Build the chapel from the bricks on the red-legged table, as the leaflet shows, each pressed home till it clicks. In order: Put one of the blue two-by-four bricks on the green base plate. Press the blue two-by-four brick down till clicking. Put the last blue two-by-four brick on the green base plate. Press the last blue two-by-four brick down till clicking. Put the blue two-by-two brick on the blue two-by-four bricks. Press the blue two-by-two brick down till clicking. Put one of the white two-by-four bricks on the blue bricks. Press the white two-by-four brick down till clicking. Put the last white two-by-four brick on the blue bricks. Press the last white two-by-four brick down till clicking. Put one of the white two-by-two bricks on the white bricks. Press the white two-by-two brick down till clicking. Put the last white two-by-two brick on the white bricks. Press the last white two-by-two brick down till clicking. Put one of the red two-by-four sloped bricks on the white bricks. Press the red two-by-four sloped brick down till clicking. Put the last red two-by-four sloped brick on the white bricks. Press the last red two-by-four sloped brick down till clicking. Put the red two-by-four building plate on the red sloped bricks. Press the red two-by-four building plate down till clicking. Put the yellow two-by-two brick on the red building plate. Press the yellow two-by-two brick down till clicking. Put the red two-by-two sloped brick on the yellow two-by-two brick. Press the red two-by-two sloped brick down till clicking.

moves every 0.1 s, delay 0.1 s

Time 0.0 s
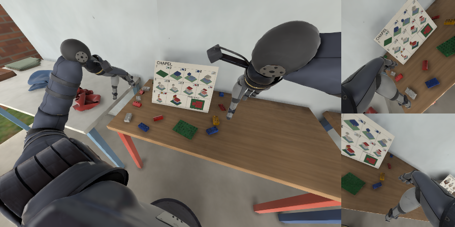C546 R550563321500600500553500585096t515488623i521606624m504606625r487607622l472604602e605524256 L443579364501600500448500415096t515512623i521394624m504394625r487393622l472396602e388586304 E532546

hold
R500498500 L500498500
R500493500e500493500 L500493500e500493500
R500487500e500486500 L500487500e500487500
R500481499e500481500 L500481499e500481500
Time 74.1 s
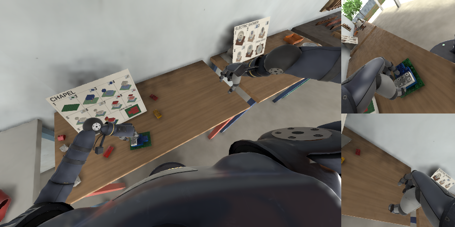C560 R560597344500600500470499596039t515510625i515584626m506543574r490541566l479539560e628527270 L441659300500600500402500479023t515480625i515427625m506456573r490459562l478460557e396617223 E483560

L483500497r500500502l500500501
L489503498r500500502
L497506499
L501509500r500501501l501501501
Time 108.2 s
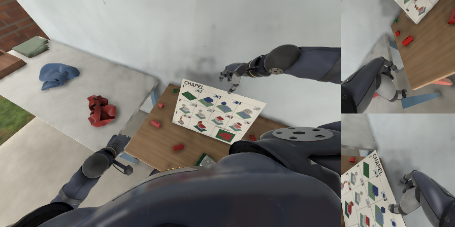C560 R561597344500600500470500596039t515510625i515584626m506543574r490541566l479539560e628528270 L438650286479598506468499405034t515487624i515420625m507457574r490460566l479461559e395611194 E483560

R500501503 B500500468
B500500461
B500500455
L501499499 B500500448
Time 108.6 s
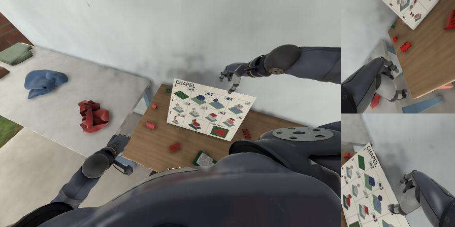C560 R561597343500600500470500596039t515510625i515584626m506543574r490541566l479539560e629528267 L438650286479598506468499405034t515487624i515420625m507457574r490460566l479461559e395611196 E483560

R501499498 B499500442
B500500437
B500500433
B500500428
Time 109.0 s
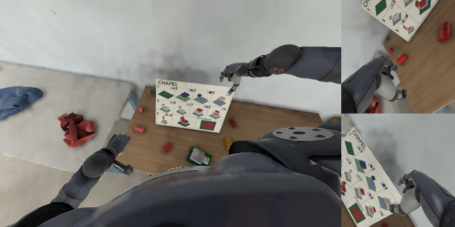C560 R561597344500600500470499596039t515510625i515584626m506543574r490541566l479539560e628528269 L438650287479597506468499405034t515487624i515420625m507457574r490460566l479461559e395611195 E483560

R501500500 B500500424
R501500499500501500500 B500500422
L501500500 B500500420
B500500418
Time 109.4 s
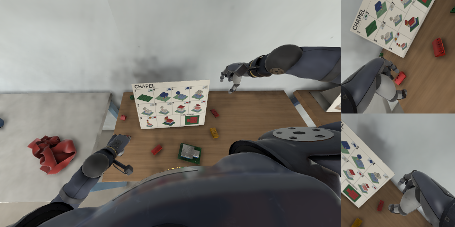C560 R561597343499600500471500596039t515510625i515584626m506543574r490541566l479539560e629528265 L438650287479598506468499405034t515487624i515420625m507457574r490460566l479461559e394611198 E483560

B500500417
B500500417
B500500418
B500500420
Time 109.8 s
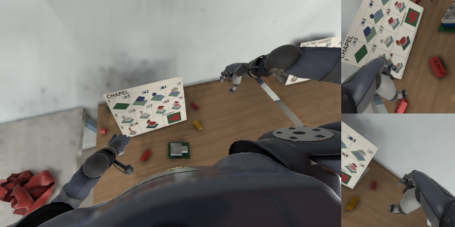C560 R561597343499600500471500596039t515510625i515584626m506543574r490541566l479539560e630528265 L438650287479598506468499405034t515487624i515420625m507457574r490460566l479461559e394611198 E483560

B500500423
B500500426
B500500430
B500500434
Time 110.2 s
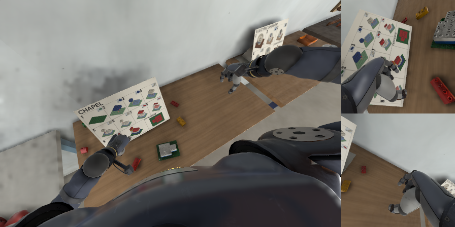C560 R561597343499600500471500596039t515510625i515584626m506543574r490541566l479539560e629528266 L438650287479598506468499405034t515487624i515420625m507457574r490460566l479461559e394611198 E483560

B499500439
B499500445
L499500499 B500500452
R499500500 B501500459
